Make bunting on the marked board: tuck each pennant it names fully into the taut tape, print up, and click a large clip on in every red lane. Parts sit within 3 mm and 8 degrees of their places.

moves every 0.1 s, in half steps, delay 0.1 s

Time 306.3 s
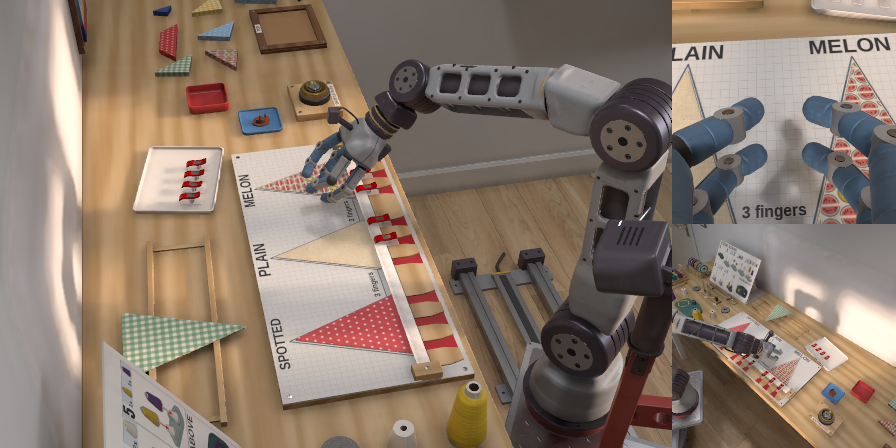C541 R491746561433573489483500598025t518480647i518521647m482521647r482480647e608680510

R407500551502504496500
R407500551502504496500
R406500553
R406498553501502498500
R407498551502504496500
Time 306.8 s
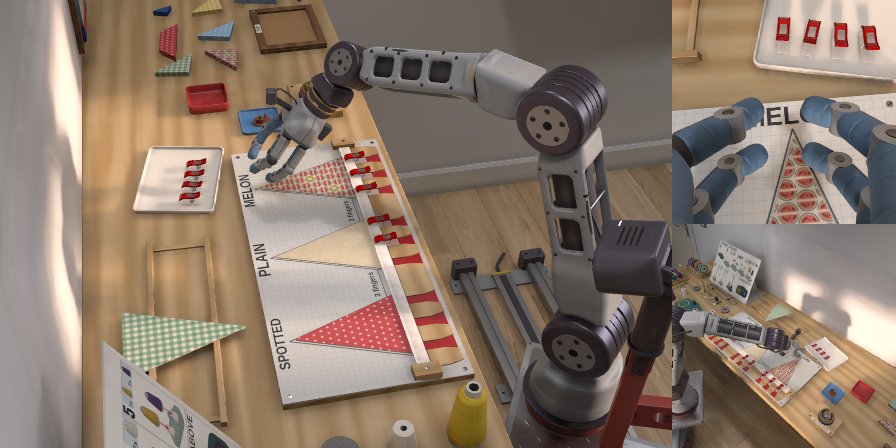C541 R466746575436576491485500599024t518480646i518520647m482520647r482480647e585685526

R407500551
R406500553501502498500
R409502552
R413506547500502500500
R428506539
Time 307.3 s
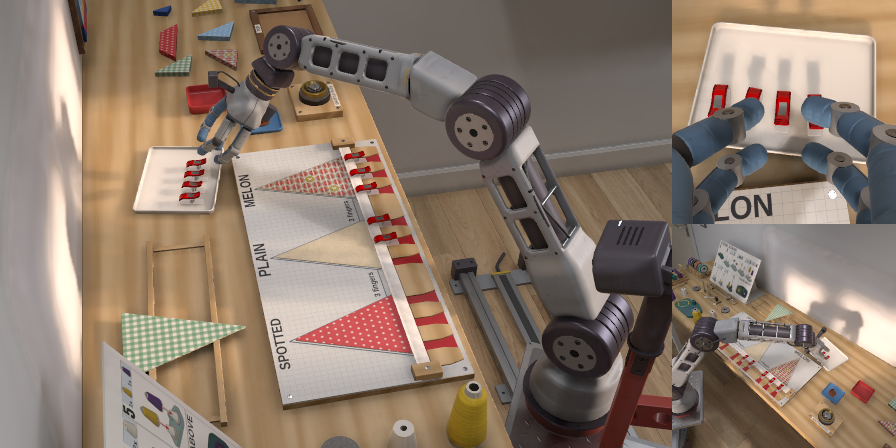C541 R441746589438578492487500599024t518480646i518520647m482520647r482480647e561698541

R451504528
R473500516
hold
hold
hold
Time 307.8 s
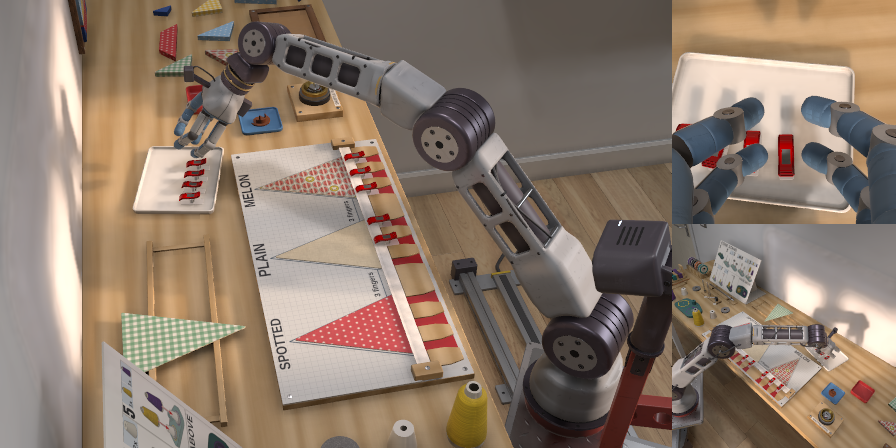C541 R432747594438578492488500599024t518480646i518520647m482520647r482480647e549709548

hold
R500508500t500503500i500497500m500496500r500503500
R502516501t500505500i500495500m500494500r500505500
R502528501500502500500r500505500
R504536502t500505500i500495500m500494500r500505500
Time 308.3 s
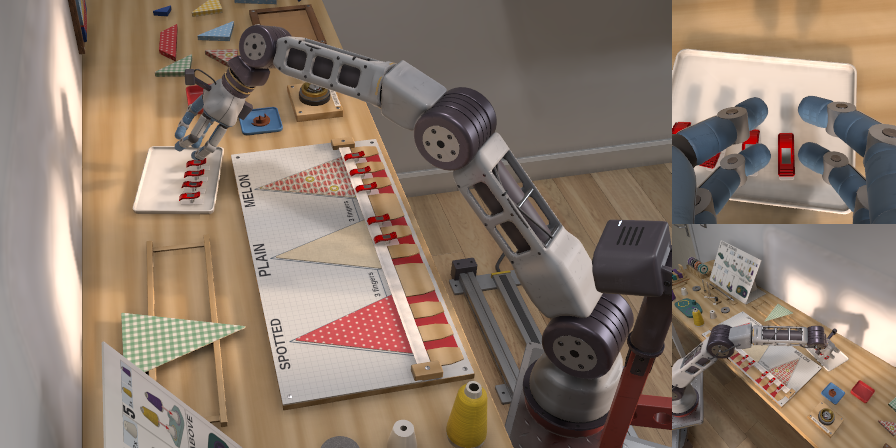C541 R432749594438578493488500599018t518483646i518517647m482517647r482483647e550709547

R502534501501502498500t500505500i500495500m500494500r500505500
R502522501t500505500i500495500m500494500r500505500
Rt500505500i500495500m500494500r500505500
Rt500505500i500495500m500494500r500505500
R500502500t500505500i500495500m500494499r500500499
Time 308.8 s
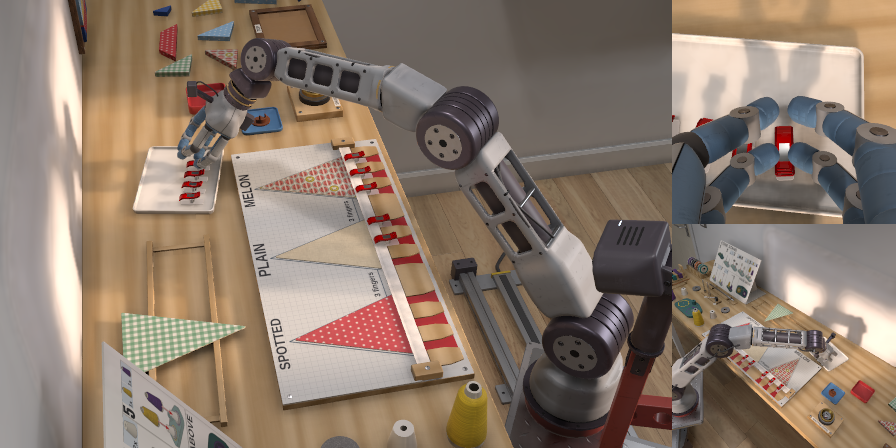C541 R432755594438578494489500599002t518491647i518509647m482510648r482489647e550708547

Rt500505500i500495500r500500499
Rt500504498i500494497m500491496r500508497
Rt500509495i500486492m500484492r500518493
Rt500503498i500494497m500493497r500510498
R500502500
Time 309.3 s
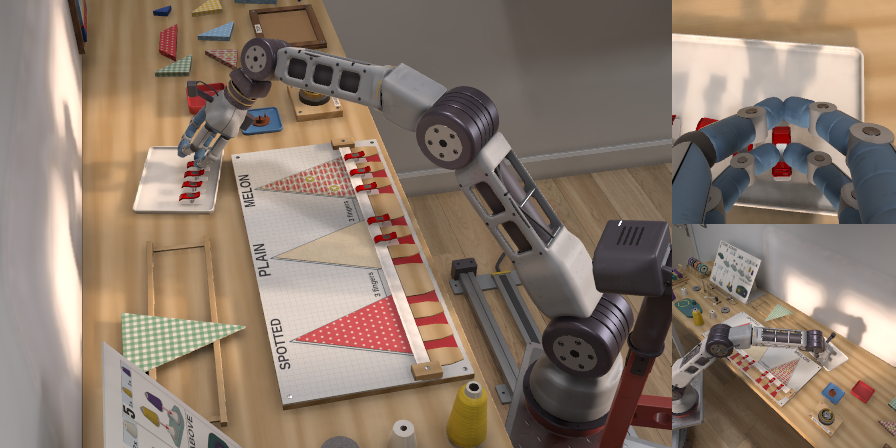C541 R432755594438578494489500599000t518494646i518506646m482507647r482489647e550708547

R500488500m500493497
R505472498i500495498
R529456481t500502499i500496498
R556450462500498500500
R578460448
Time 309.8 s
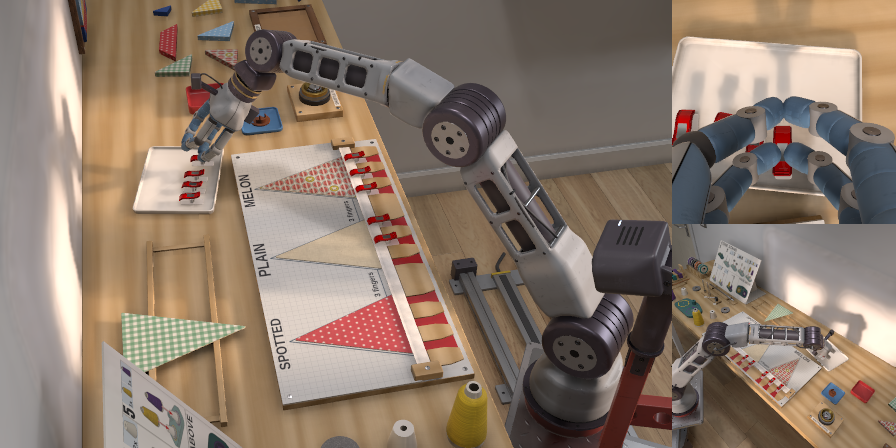C541 R438747590438578493489499599000t518494646i518506646m482507647r482490648e556702543

R590484441500498500500
R596496437500498500500
R595500437500496500500
R595500437
R595500437499496497500
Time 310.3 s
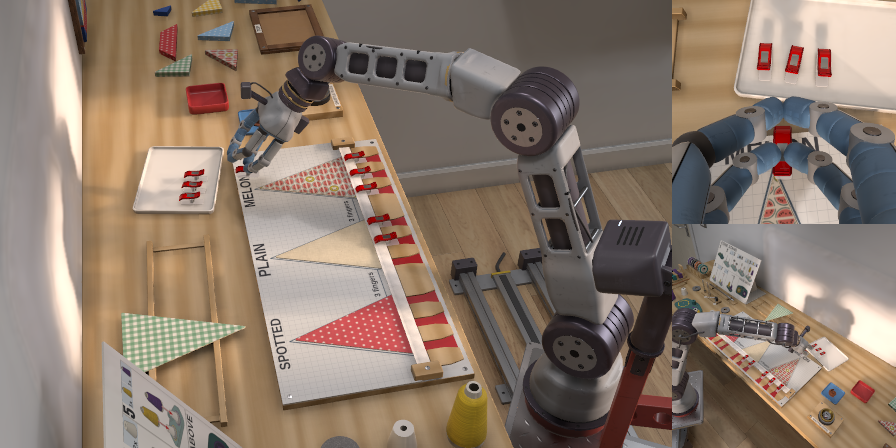C541 R461745575437578492487499599000t518494646i518506646m482507647r482490648e576688530

R596500437499496497500
R596500437499496497500
R595500437501496498500
R594500438501496498500
R594500438498496499500
